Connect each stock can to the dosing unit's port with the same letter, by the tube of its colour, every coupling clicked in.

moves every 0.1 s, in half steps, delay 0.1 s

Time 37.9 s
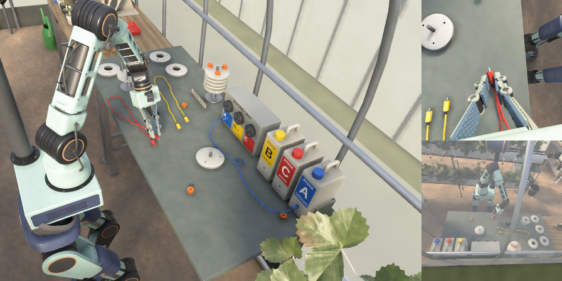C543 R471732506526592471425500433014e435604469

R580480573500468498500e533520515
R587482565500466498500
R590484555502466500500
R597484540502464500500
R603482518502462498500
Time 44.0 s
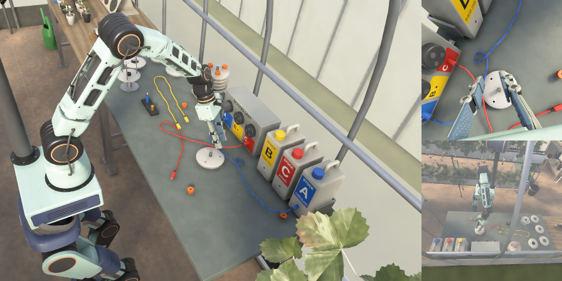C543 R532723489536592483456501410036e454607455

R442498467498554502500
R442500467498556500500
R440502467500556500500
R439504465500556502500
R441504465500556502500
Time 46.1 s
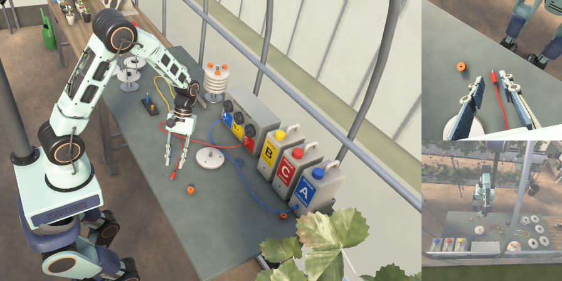C543 R492735467491592461403500523036e451606460

R498550500502502500500
R500532500
R500518500
R500508502
hold
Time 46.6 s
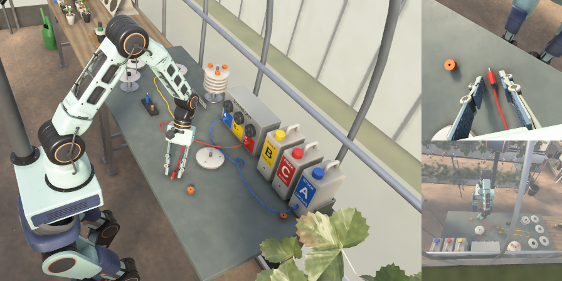C543 R492746467490592461403500524036e456612465

hold
R500506502500500500490
R500506502500500500490
R500506500500500500490
R502506500500500500481
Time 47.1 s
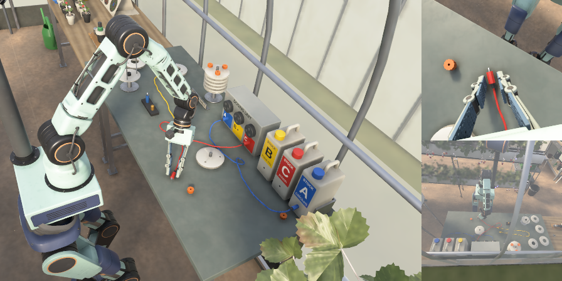C543 R492746467490592461403500524025e456612465

hold
hold
hold
R500504498
hold
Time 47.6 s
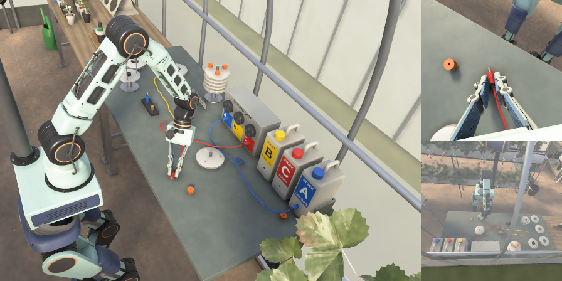C543 R492746467490592461403500524014e456612465

hold
R500488498
R500462500
R500428502
R500402506502498500500
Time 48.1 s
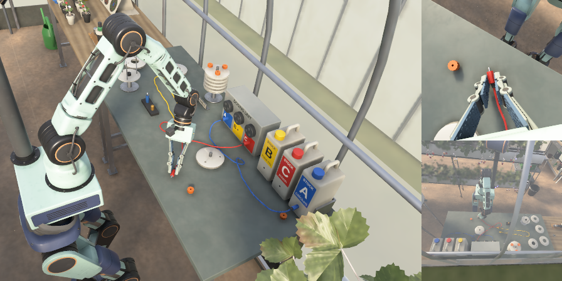C543 R492741467490592461403500524013e454610463

R499392510500496500500
R499390516500496500500
R498390522500494498500
R500390526500492498500
R497394532500492498500
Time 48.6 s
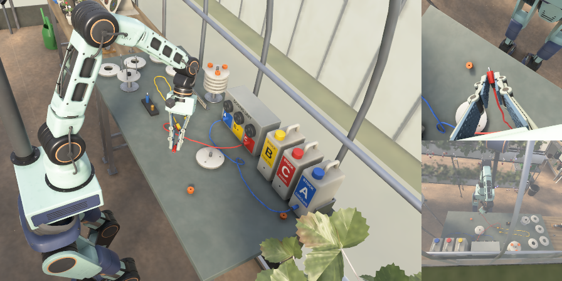C543 R492711471494593463402502519013e439599454

R499394540500492496500
R498396546500490496500
R498402552502488496500
R498402556502486494500
R496404556500486494500
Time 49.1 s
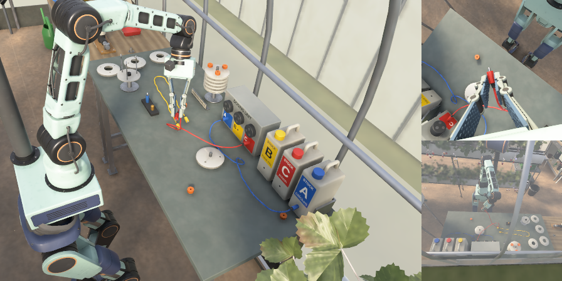C543 R491683483502593464401505510013e430596449

R496404554500486494500
R498402548500484494500
R499396534500484494500
R499392514500482494500
R502392494500480494500
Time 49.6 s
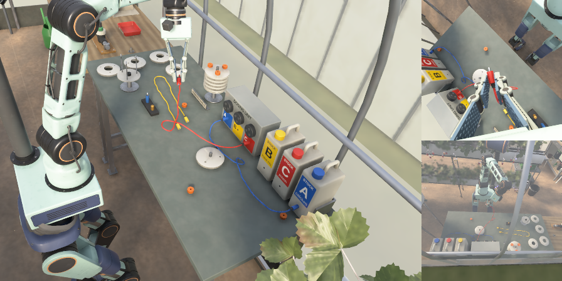C543 R491655495512593466401511495013e428596451

R506392476500480496500
R511398459498480496500
R518408445498478496500
R529424432496478496500
R543444419496478496500
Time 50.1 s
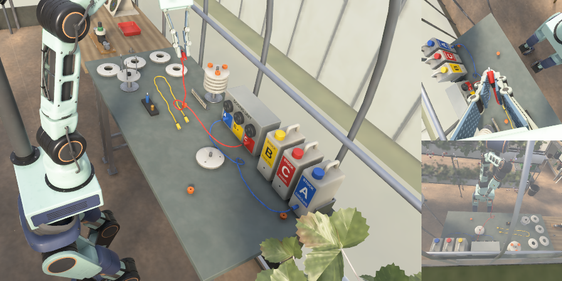C543 R494628485523593470404516475013e424594446

R557472416496476496500
R564504421496474496500
R570534429494472498500
R571556439494472498500
R572570450494470498500
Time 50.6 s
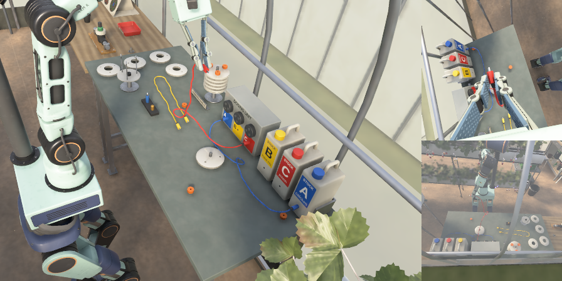C543 R510627464532591473414516452013e419593438

R567576459494468500500
R567582467494468500500
R565586471494468500500
R564590473494466502500
R562590477494464504500
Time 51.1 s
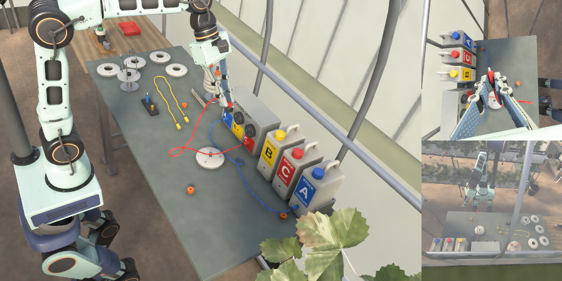C543 R529649453539589478432513428013e420593436

R562594479494462504500
R560594483494462502500
R560596483494462502500
R559598487496460504500
R557600490496458504500
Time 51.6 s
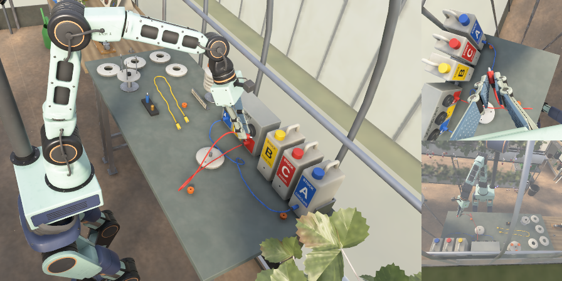C543 R545674447542590487461506408013e430594438

R555600492496458504500e569520495
R555600494496456504500
R557600494498456504500
R554602498500454502500
R552600502500454502500
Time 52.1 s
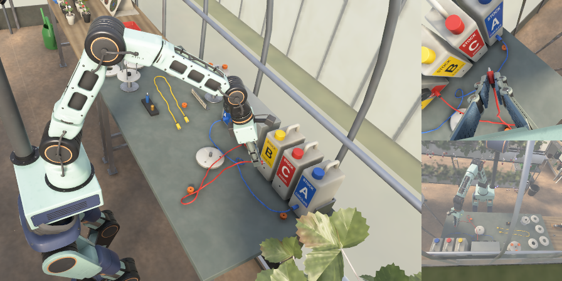C543 R561700444541591501500501400013e450601437

R550602504500452502500
R549604510500452502500
R543596511500458500500
R537582513500466500500
R527564514502476498500
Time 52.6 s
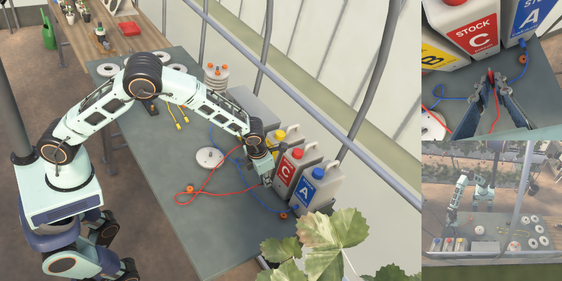C543 R574727445536592516541500409013e472616427

R517546511502488498500
R509526509500494500500
hold
R500502502
hold
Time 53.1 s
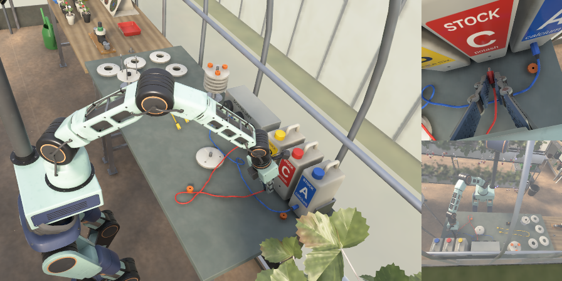C543 R578735447534592519550500413013e480625424

hold
hold
R512504501
R522506502
R524508504
R522502506500502498500
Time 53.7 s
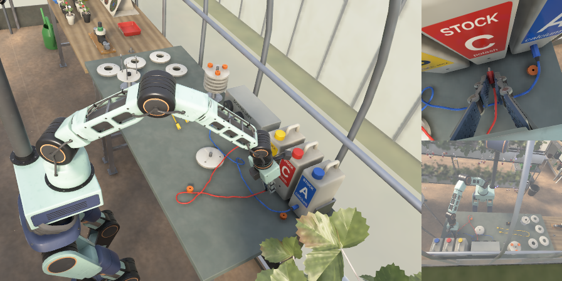C543 R580736447534592519550500413013e482627424

R517500507
R517500509500500498500
R519500512502500498500
R525498514502500496500
R533496519503500492500
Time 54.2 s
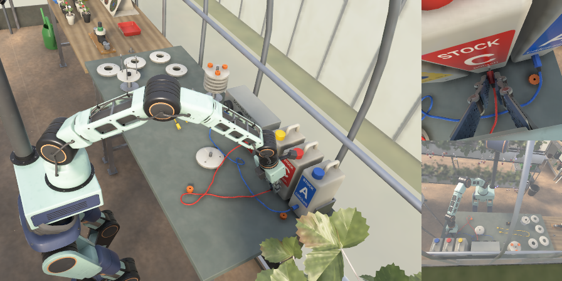C543 R585736449535592519549500413013e485631425

R540496523505500490500
R534494521
hold
hold
R513496507500500494500
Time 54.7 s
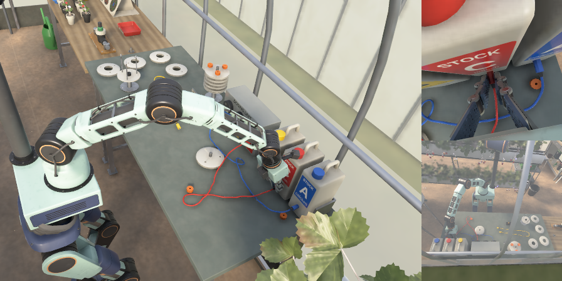C543 R587737450535592520549501413013e486633426

R500500500498500498500
R496500498
R496500498500500500500
hold
hold
R498500498500500502522
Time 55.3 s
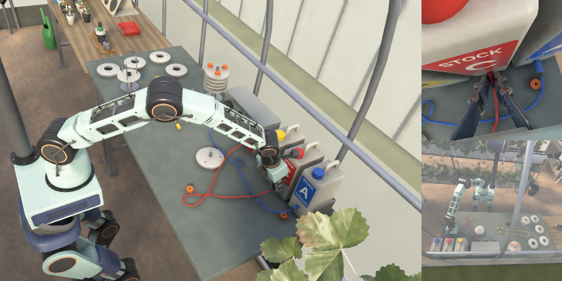C543 R587737450535592519549500413013e486632426

hold
R498500500500500500500
hold
hold
hold
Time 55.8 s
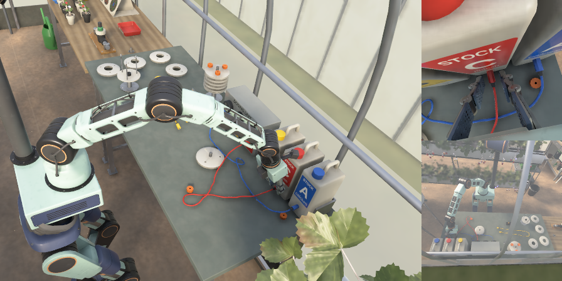C543 R587737450535592519549500413036e485632426

R492488495500502500500
R479468492500506500500
R460452503500514500500
R442450527500520500500
R432460553500526500500
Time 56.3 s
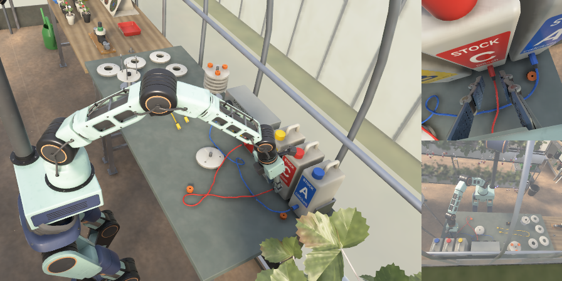C543 R582731449536592518544500410036e480625427

R428474569500532500500
R430486577500536500500
R436492579498536500500
R435492581498536500500
R436494579500538500500
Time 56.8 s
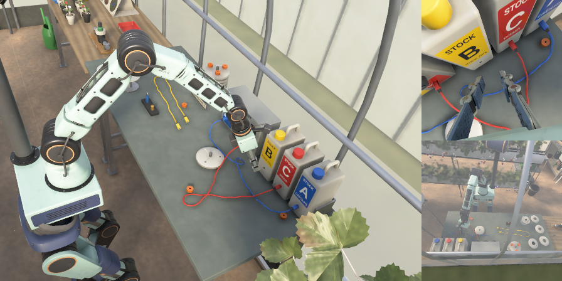C543 R563724468541591506516500401036e464611448

R435496581500538500500
R437496583500536500500
R437498585500536500500
R435500585498538500500
R435500583498536500500
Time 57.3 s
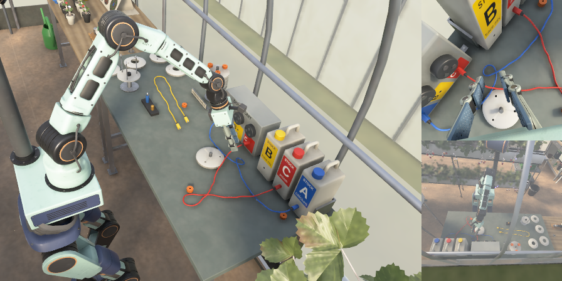C543 R545723490541591492480501402036e448610471

R435500587500536498500
R437502583500536498500
R435504583500538500500
R435504583500538500500
R435506583500536500500
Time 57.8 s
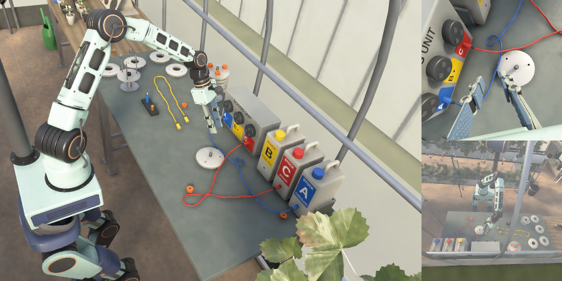C543 R528723513536591478448500415036e436617489

R435508583500536500500
R437508581500536500500
R437512581500536500500
R437516583500536498500
R442520576500534498500
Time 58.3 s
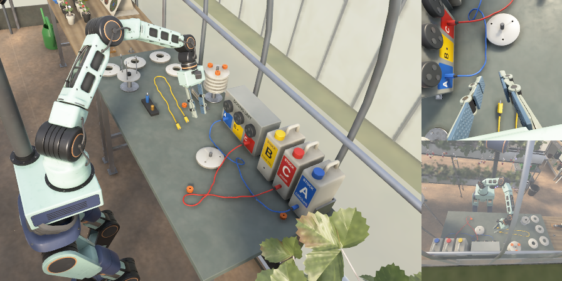C543 R510725535526590466422500438036e431631503

R449524564500530500500
R464526545500522502500
R480526526502514500500
R491520511502508500500
hold
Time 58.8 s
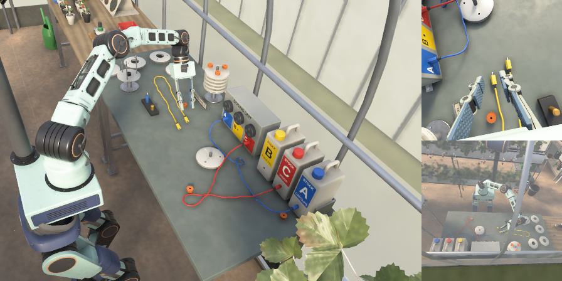C543 R499731551518590460409500458036e433647512

hold
hold
hold
R504530500500504500500
R506558500500508500500
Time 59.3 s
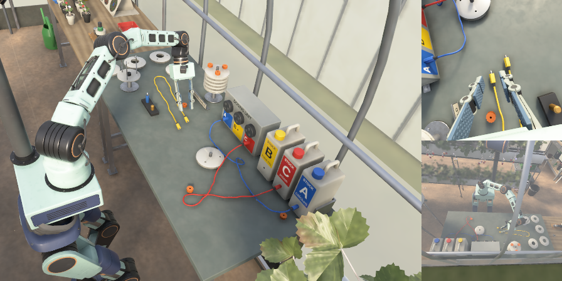C543 R499732551517590460408500460036e433648512

R506564500
R502548500500502500500
R500532500
R502520500
R500508500
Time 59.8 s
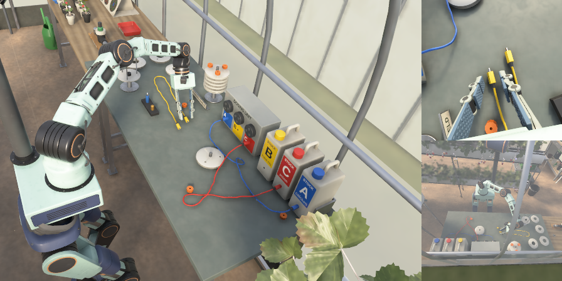C543 R499746551516590459407500464036e436656515

hold
R500504500
hold
R500504500500500500490
R500504500500500500490
R500504500500500500490
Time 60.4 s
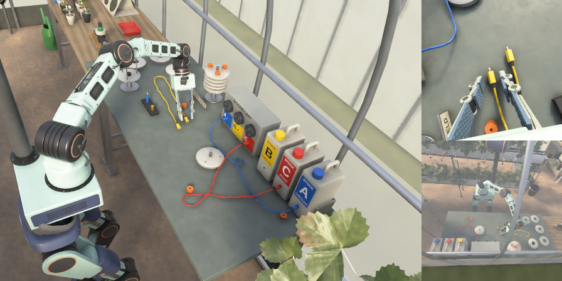C543 R500746551516590460407500464035e436656515

R502504500500500500490
R500504500500500500490
R500504500500500500486
hold
hold
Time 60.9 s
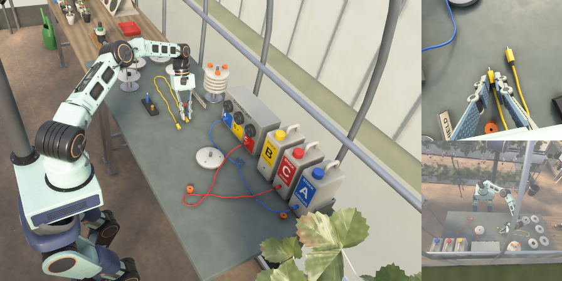C543 R500746551516590460407500463015e436656515

hold
hold
R500498498
R497480490500492500500
R492458479500482500500
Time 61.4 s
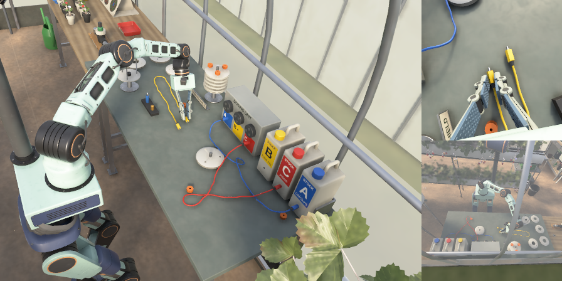C543 R500746551516590460407500464013e436656515

R481446456500470500500
R475450432500460500500
R468462417500452500500
R467474411498446500500
R469482407496446500500
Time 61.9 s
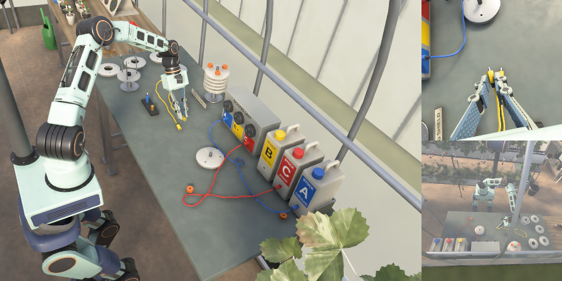C543 R494735537528591468423501436013e421629504

R471486405496446502500
R473490406498450502500
R477494406498454500500
R480496404498456500500
R486496403496456500500
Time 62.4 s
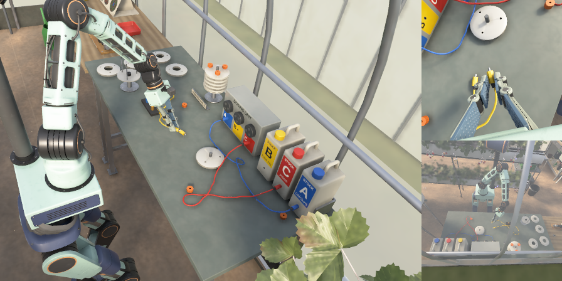C543 R486731512541590485464501407013e411606481

R496496401496458500500
R509496406498462502500
R535494416498464502500
R557490434498468500500
R567488465498474500500
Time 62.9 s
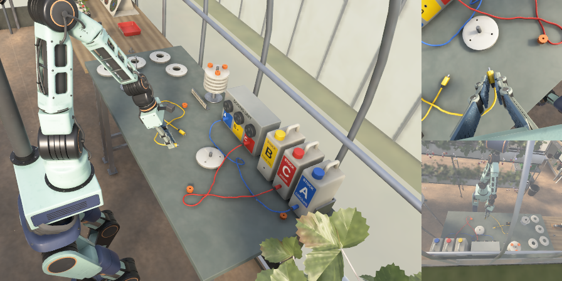C543 R487730487543590502503501400013e414596458

R567488491498478502500
R570486508498480502500e545504492
R578480522500478500500e544508498
R579474538500476500500e548508500
R576470552500476500500e548510502
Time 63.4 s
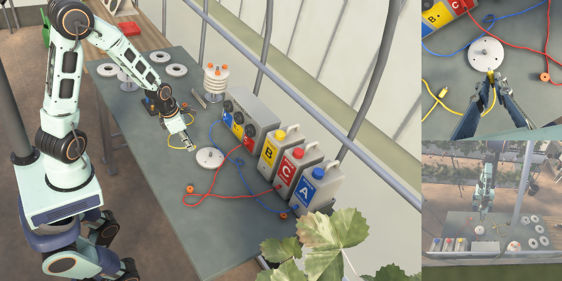C543 R506726485541590511525500403013e427596452

R565470561502478498500
R561472571502480498500
R556482577500484498500
R554498581500488498500
R552516576500490498500
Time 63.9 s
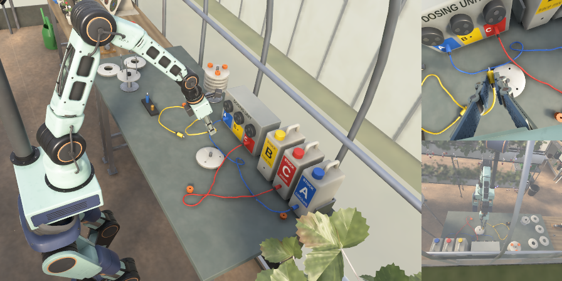C543 R525718502538590518543500410013e439600456

R553538566502492500500
R550554554502494500500
R543560540
R530552526
R521538514
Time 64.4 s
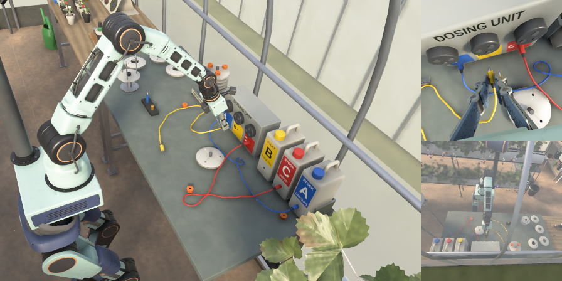C543 R539729519537591521549500413013e455612468

R513526507
hold
hold
hold
hold
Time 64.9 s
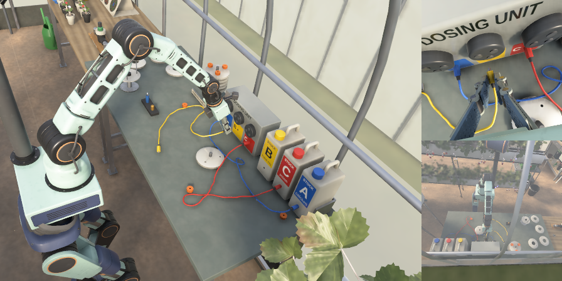C543 R542735521537590521549500413013e459616471

R512506499
R524512500500500498500
R526510502
R522504506
R517500509502500498500
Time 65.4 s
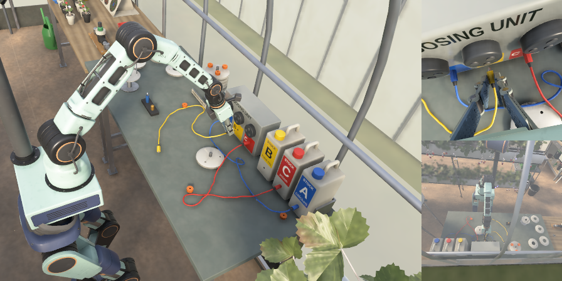C543 R546737521538590521549500413013e461619471

R515502509
R519500510
R523496512502500496500
R531496516505500492500
R538494521505500490500
